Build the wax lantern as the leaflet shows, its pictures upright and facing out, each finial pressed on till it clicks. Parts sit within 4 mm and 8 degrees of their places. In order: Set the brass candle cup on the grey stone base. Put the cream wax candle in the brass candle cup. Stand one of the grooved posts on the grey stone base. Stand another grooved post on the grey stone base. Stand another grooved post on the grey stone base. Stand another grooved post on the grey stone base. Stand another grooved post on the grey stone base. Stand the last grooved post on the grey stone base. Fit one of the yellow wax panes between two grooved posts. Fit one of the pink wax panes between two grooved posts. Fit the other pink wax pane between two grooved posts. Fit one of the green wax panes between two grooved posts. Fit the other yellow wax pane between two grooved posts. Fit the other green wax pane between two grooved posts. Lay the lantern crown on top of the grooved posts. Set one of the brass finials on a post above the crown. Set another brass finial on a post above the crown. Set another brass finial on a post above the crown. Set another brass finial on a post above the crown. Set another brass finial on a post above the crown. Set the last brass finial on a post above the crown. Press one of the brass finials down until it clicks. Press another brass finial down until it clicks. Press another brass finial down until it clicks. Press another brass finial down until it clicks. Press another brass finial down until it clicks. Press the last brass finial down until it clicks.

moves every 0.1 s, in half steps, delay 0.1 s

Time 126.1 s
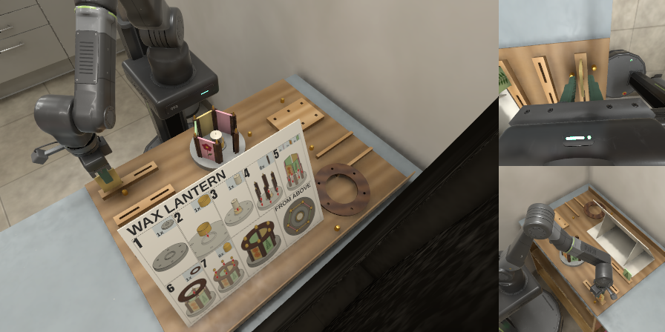C556 R407669357500600500439500579023e428545419

hold
hold
hold
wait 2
R500474502
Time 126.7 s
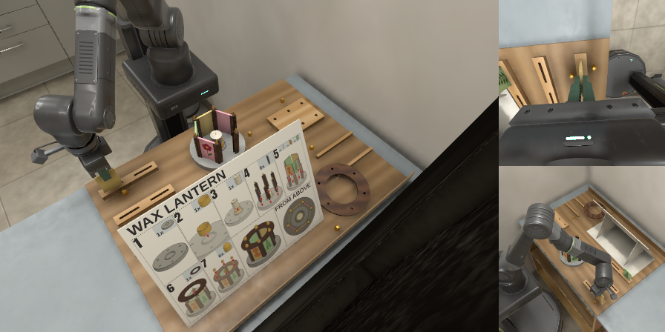C556 R407669356500600500439500579004e428545419

R504446504500496500500
R520418508500478500500
R540406513500456500500
R562424521500430500500
